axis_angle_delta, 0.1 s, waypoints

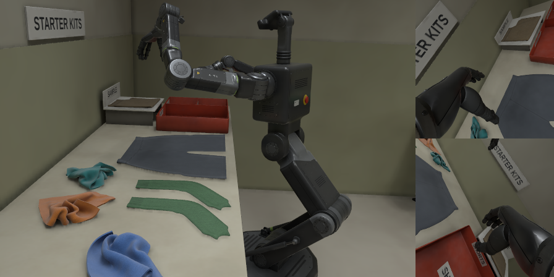R 567 -95 268, 42 27 -87, 29 86 41, 50, tips 15 14 125, 21 79 125, 4 80 125, -12 80 122, -28 82 109. L 486 342 445, 0 0 -100, -100 0 0, 96, tips 15 12 123, 21 -106 124, 4 -106 125, -13 -107 122, -28 -104 102. Base. Camera -725 1603 602, 55 -78 -29, -81 -59 4

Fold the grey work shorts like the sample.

right position: -8.3 3.0 -2.7; rotation: -0.50 0.49 0.72 21.6; gripper: 5.0; thumb: 0.0 0.0 0.0; index: 0.0 0.0 0.0; middle: 0.0 0.0 0.0; ring: 0.0 0.0 0.0; little: 0.0 0.0 0.0
left position: 0.0 -0.1 0.0; rotation: -0.82 0.46 0.35 0.1
base: 0.0 0.0 0.0
